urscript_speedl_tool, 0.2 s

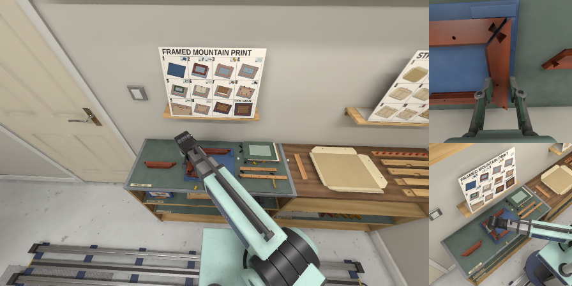R -143 766 517, 1 98 19, -100 0 5, 30. Base. Head 2 50. Camera 829, 0 77 64, 100 0 0

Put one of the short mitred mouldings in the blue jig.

speedl(in_tool([0.009, 0.000, 0.020, 0.00, 0.00, 0.00]), a=5)
rq_move(255)
set_base([0.000, 0.000, 0.00])
set_head([0.00, 0.00])
